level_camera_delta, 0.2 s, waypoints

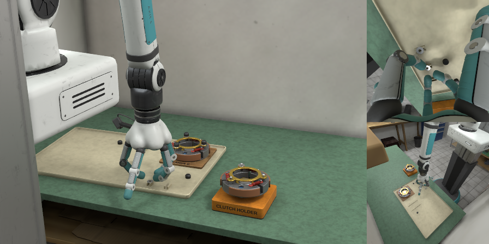R -93 647 1291, 0 100 0, 100 0 -6, 23, tips 0 -20 133, 113 -36 129, 11 16 133, -11 16 133, -112 -37 129. Base. Camera 667, -1 37 93, 100 2 0

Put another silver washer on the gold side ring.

R500510500500501500500t500501500i499500500m499500500r500499500 B501501500
